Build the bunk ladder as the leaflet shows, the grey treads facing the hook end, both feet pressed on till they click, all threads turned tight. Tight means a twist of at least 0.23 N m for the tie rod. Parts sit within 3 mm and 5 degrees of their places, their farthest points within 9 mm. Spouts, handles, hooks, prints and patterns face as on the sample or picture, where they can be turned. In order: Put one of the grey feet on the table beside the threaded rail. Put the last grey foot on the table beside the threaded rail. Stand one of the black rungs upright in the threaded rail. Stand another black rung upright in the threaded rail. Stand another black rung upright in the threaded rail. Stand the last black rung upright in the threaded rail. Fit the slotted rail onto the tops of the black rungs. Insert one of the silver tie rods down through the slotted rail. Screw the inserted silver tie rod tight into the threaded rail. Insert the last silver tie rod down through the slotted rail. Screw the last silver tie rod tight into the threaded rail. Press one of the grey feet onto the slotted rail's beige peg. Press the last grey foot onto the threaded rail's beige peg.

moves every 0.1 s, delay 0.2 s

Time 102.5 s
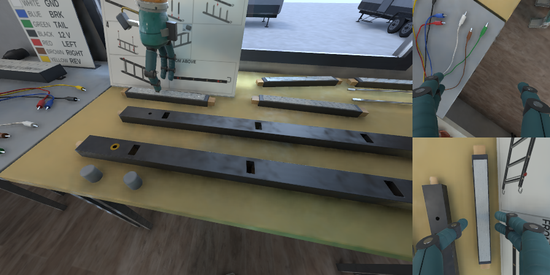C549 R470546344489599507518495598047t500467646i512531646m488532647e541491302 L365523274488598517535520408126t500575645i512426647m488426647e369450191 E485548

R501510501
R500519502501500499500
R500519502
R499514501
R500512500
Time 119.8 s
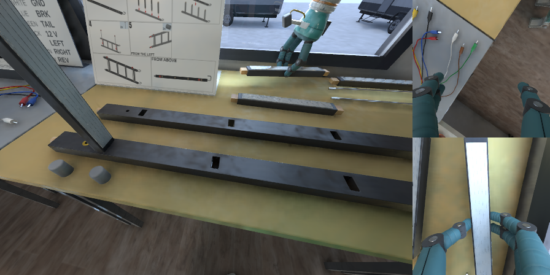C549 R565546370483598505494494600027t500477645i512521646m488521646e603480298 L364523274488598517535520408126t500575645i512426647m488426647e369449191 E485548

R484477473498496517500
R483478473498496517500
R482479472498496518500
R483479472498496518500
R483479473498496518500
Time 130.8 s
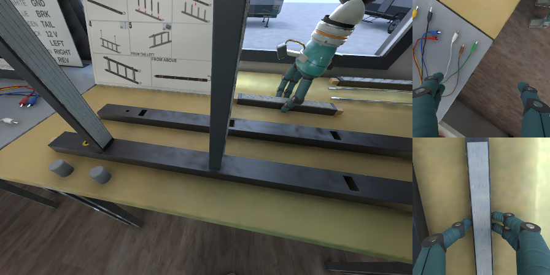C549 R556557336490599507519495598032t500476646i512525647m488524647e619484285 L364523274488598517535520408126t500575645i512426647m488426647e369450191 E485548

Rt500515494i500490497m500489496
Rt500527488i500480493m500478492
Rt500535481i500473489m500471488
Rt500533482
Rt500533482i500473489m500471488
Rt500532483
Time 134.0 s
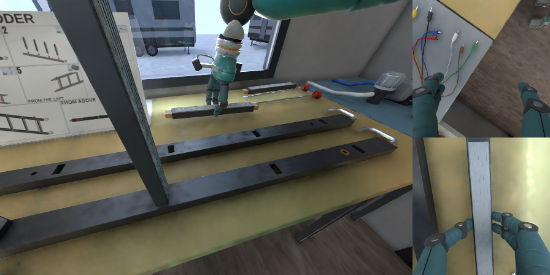C541 R508550346482598499474497597027t500479645i512524646m488523647e591480327 L359525210482598510570520432126t500575645i512426647m488426647e399452137 E460540

R509481487492495517500
R509482488492495517500
R510484488492495517500
R509483488492495517500
R509483487492495517500
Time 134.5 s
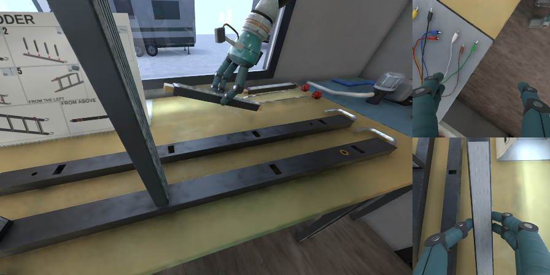C541 R511540340457589484467501594027t500479645i512524646m488523647e604472321 L359526210482598510570520432126t500575645i512426647m488426647e399453137 E460540

R509483487492495517500t500531484i500472488
R509483487493496517500
R509484486493496517500
R510485485492496517500e518521482
R510485484492496518500e520537477
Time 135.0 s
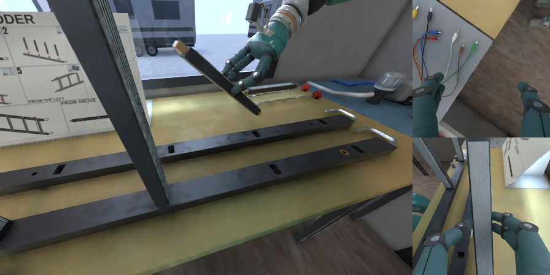C541 R516530332432565467458502591027t500479645i512523646m488523647e616468312 L359526210482598510570520432126t500575645i512426647m488426647e399453137 E460540

R512485483493497518500e519545472
R513485482493498518500e516549468
R514487480493500518500e512551464
R514490477493501517500e509549460
R516491473493502517500e509543453
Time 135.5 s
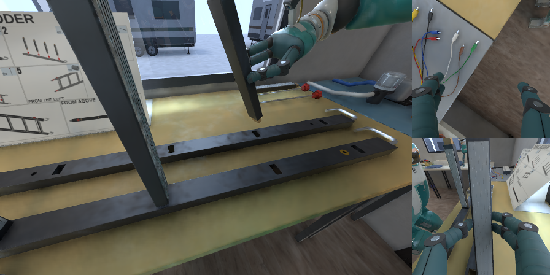C541 R522521322417534455453500588027t500479645i512523646m488523647e626491296 L359525210482598510570520432126t500575645i512426647m488426647e398452137 E460540

R518493470493505517500e507540445
R520497465494509515500e509531434
R521501462495511513500e509520428
R521503460495513513500e507510423
R520503463495513512500
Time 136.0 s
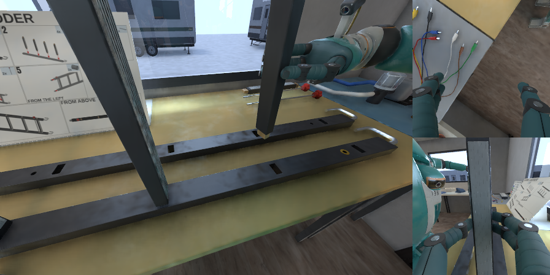C541 R531516306407502463463498593027t500479645i512523646m488523647e631509264 L359525210482598510570520432126t500575645i512426647m488426647e399452137 E460540

R512501477497508507500
R504500492
hold
hold
hold
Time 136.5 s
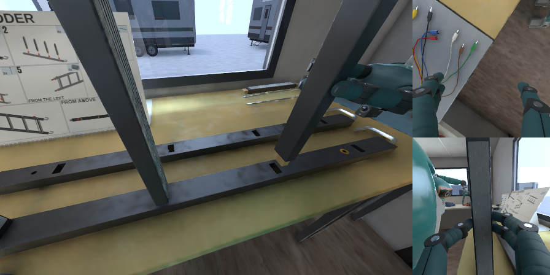C541 R538516294403488478478500598027t500479645i512523646m488523647e632510243 L359525210482598510570520432126t500575645i512426647m488426647e399452137 E460540

hold
hold
R500501500
hold
hold
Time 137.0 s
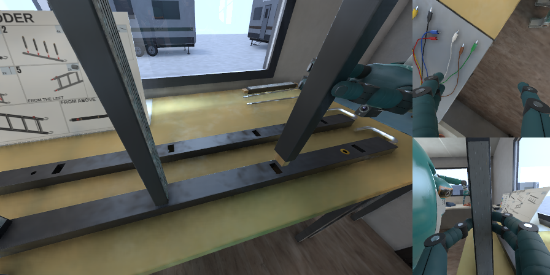C541 R538517294403488477477500597027t500479645i512523646m488523647e632510243 L359525210482598510570520432126t500575645i512426647m488426647e399452137 E460540

hold
R499503500499500500500
R498507500
R497508500
R497508500500501499500
R499507500
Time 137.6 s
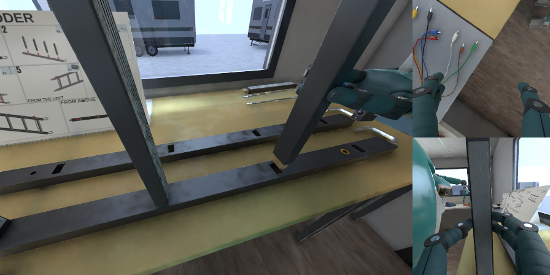C541 R537519294403488477477501597027t500479645i512523646m488523647e631511244 L359525210482598510570520432126t500575645i512426647m488426647e399452137 E460540

R500506500
R500506500
R500506500
R500504500
hold
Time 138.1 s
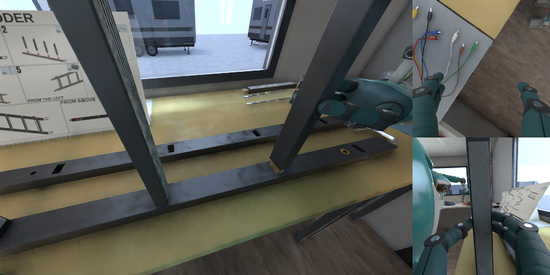C541 R537523294403488478478501598027t500479645i512523646m488523647e630513243 L359525210482598510570520432126t500575645i512426647m488426647e399452137 E460540

hold
hold
R500504500
R500507500
R500508500
R500508500
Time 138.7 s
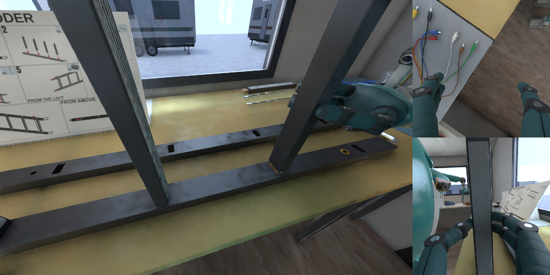C541 R537525294403488478478501598027t500479645i512523646m488523647e630513243 L359525210482598510570520432126t500575645i512426647m488426647e399452137 E460540

R500509500
R500508500
R500504500
R500501500499500499500t500526488i500480493m500478492
R501501500t500509497i500493498m500492498
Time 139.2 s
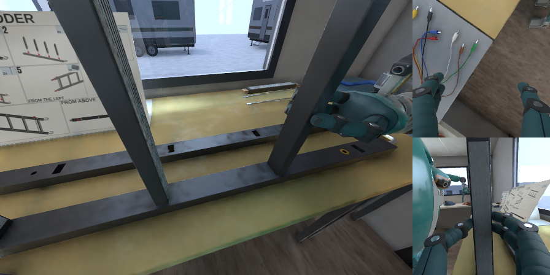C541 R537526294403488478478500597027t500479645i512523646m488523647e629515243 L359525210482598510570520432126t500575645i512426647m488426647e399452137 E460540

Rt500499500i500501500m500501500
R500501500t500498500i500502500m500502500
Rt500497500i500503500m500503500
Rt500496500i500504500m500504500
Rt500490500i500508500m500507500
Ri500505500m500505500
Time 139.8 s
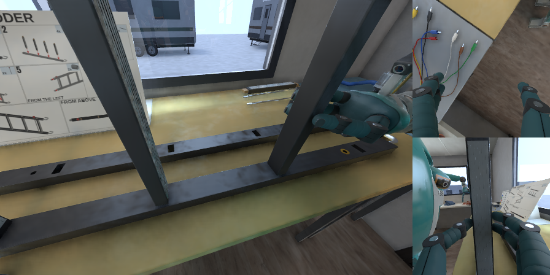C541 R537527294403488478478501597033t500476645i512526647m488526647e629514243 L359525210482598510570520432126t500575645i512426647m488426647e399452137 E460540

Rt500494500
hold
hold
hold
R512500503
R524500506
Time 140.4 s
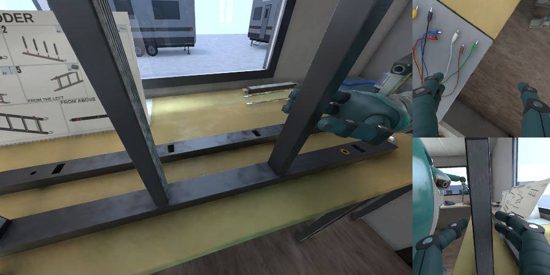C541 R537526294403488478478501597047t500467645i512532647m488532647e629514243 L359525210482598510570520432126t500575645i512426647m488426647e399452137 E460540

R528500507
R526499507e507490502
R516499504
hold
hold
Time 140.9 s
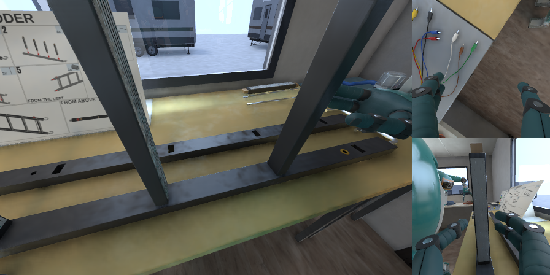C541 R549527297403488478478501597047t500467645i512532647m488532647e632510243 L359525210482598510570520432126t500575645i512426647m488426647e399452137 E460540

hold
hold
hold
R500501501
hold
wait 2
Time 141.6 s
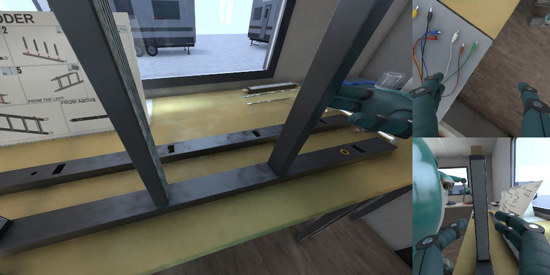C541 R549527297403488478478501597047t500467645i512532647m488532647e632511243 L359525210482598510570520432126t500575645i512426647m488426647e399452137 E460540

B499499500
B497494500
B494487500
B491481500
B488475500
B486470499
B485467499
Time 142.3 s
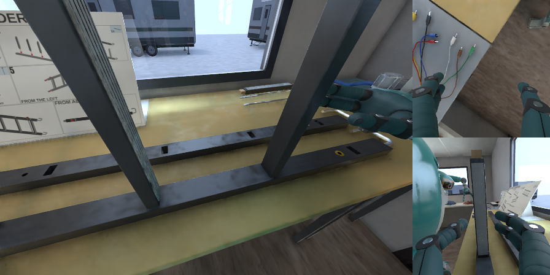C541 R549527297403488478478501597047t500467645i512532647m488532647e633511244 L359525210482598510570520432126t500575645i512426647m488426647e400452138 E460540

B484466500
B484466500
B484467499
R499500500 B486470499
B487473500
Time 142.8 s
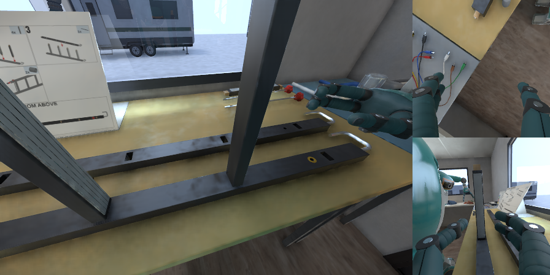C541 R549527297403488478478501597047t500467645i512532647m488532647e633511244 L359525210482598510570520432126t500575645i512426647m488426647e400452138 E460540

B490478500
B492484500
B495490500
hold
hold
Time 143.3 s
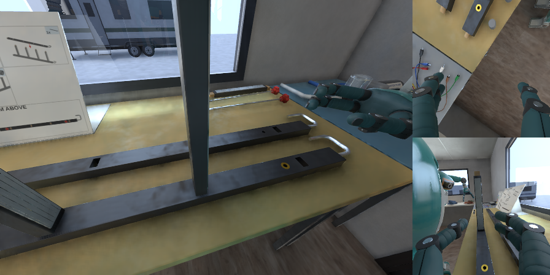C541 R549527297403488478478501597047t500467645i512532647m488532647e631511244 L359525210482598510570520432126t500575645i512426647m488426647e399452137 E460540

R498500501501499500500 B500500500
R496501508507497499500
R493503516513494498500
R491504520516492498500
R489504520517492498500
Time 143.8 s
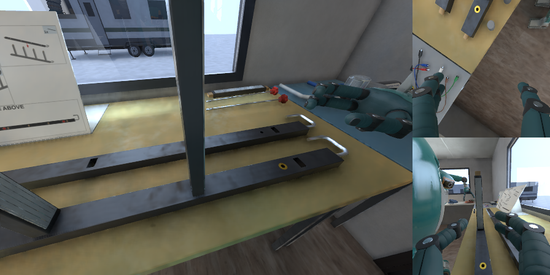C541 R548527300404491474475495597047t500467645i512532647m488532647e630513250 L359525210482598510570520432126t500575645i512426647m488426647e399452137 E460540

R489503519517493498500
R490503519517493497500
R491503520517492497500
R490503520517492498500
R489503519517493498500
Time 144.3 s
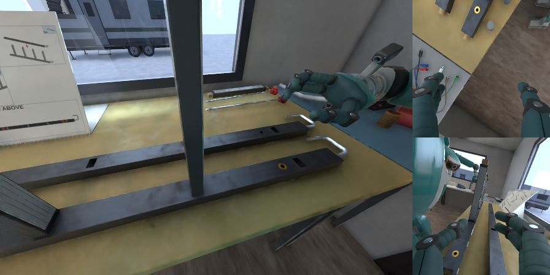C541 R542530310409505459460466585047t500467645i512532647m488532647e626516268 L359525210482598510570520432126t500575645i512426647m488426647e399452137 E460540

R490503518516493498500
R490503518516492497500
R490504520517493497500
R489504520517493498500
R489503519517493498500e490493525
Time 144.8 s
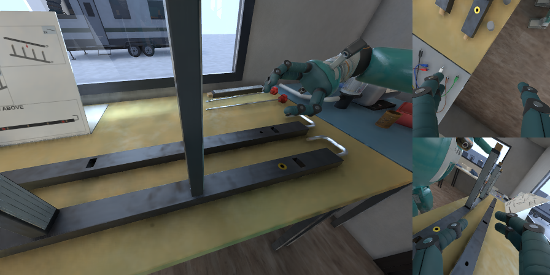C541 R537532320416522450447444564047t500467645i512532647m488532647e619516284 L359525210482598510570520432126t500575645i512426647m488426647e399452137 E460540

R489503520517493497500
R489504520517494497500
R489504521517495497500
R489504521518495497500
R488504522518495497500
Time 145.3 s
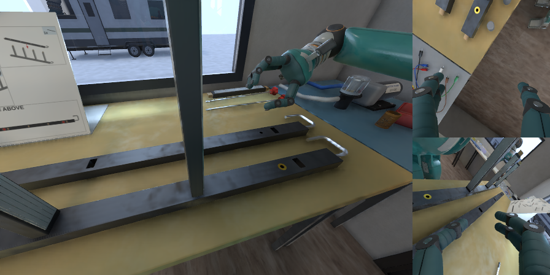C541 R531535331424541450438430536047t500467645i512532647m488532647e613513296 L359526210482598510570520432126t500575645i512426647m488426647e399453137 E460540

R487504522517495497500
R487504523518496496500
R487505523518497496500
R487505524518497497500
R487505525518498497500
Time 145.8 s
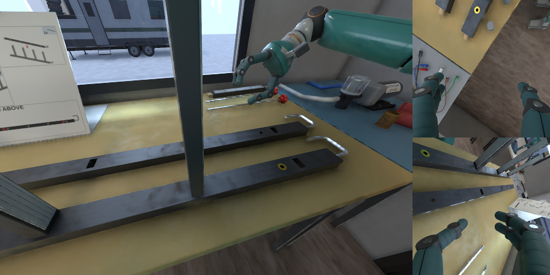C541 R525537342430559459433426508047t500467645i512532647m488532647e607510304 L359526210482598510570520432126t500575645i512426647m488426647e399453137 E460540

R486505526518499497500
R485505526519499497500
R485506527519500497500
R485506528518502497500
R484507529518502498500
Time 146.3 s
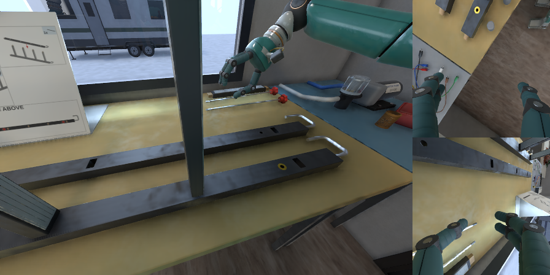C541 R517541358436574482429433478047t500467645i512532647m488532647e600509311 L359526210482598510570520432126t500575645i512426647m488426647e399453137 E460540

R484507529518502498500
R484507529519503498500
R485507529519503498500
R484507529518503497500
R485507527517503497500
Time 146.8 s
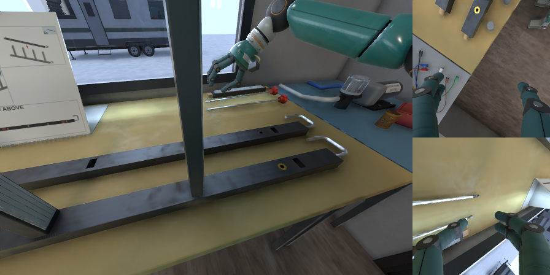C541 R508545375438578511426447459047t500467645i512532647m488532647e594510314 L359526210482598510570520432126t500575645i512426647m488426647e399453137 E460540

R491504516511501499500
hold
R500500501
hold
R500502500
